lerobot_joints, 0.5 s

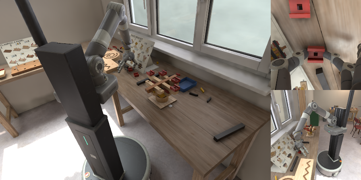R joints 2 52 19 92 -34 46 -113, 642 119 31, -1 2 -100, -61 80 2, 36, tips 0 -31 175, 30 113 167, 0 28 177, -30 114 165. Torso joints 794. Base. Camera -518 -621 754, 69 43 -58, 45 -89 -11
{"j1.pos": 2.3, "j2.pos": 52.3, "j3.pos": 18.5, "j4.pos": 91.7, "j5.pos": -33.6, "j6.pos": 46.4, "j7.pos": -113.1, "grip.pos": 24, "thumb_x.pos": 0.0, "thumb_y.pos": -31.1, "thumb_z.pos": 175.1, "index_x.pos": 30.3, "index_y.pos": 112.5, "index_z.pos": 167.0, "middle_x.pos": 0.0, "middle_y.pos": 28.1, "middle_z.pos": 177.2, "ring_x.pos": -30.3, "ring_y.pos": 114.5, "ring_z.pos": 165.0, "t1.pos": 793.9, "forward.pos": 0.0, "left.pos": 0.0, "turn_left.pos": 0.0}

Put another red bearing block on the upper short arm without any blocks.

{"j1.pos": 8.3, "j2.pos": 42.4, "j3.pos": 20.1, "j4.pos": 98.7, "j5.pos": -31.1, "j6.pos": 49.5, "j7.pos": -114.7, "grip.pos": 14, "thumb_x.pos": 0.0, "thumb_y.pos": -14.3, "thumb_z.pos": 170.3, "index_x.pos": 30.3, "index_y.pos": 99.8, "index_z.pos": 174.4, "middle_x.pos": 0.0, "middle_y.pos": 2.9, "middle_z.pos": 168.2, "ring_x.pos": -30.3, "ring_y.pos": 99.1, "ring_z.pos": 174.9, "t1.pos": 794.0, "forward.pos": 0.0, "left.pos": 0.0, "turn_left.pos": 0.0}
